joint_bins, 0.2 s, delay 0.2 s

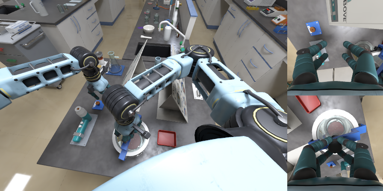R joints 80 29 -87 136 -98 95 169, 268 -45 1100, 0 0 -100, -45 89 0, 9, tips 19 -13 128, 19 13 129, -19 12 129, -19 -12 129. L joints 97 13 -103 81 -82 80 -68, 489 5 1095, 0 0 -100, -71 -71 0, 38, tips 18 27 131, 19 -27 131, -19 -27 131, -19 27 131. Torso joints 853. Base. Camera 119 -33 1543, 52 -26 -82, -45 -89 0

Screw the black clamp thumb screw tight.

130 128 127 129 128 126 75 84 128 122 129 128 135 129 128 136 129 128 120 129 128 128 128 128 128 128 128 86 128 128 128 128 128 128 128 128 128 128 128 128 128 128 128 128
